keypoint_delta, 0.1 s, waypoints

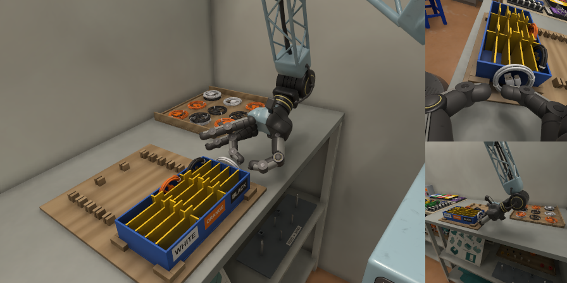R 58 423 631, -56 53 -64, -81 -19 56, 13, tips 0 -19 157, 30 125 157, 0 17 160, -30 124 157. Base. Camera 1339, -3 49 87, 100 5 0

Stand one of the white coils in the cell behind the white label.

R485477504530525503517515493t500500500i500501500m500499500r500500500
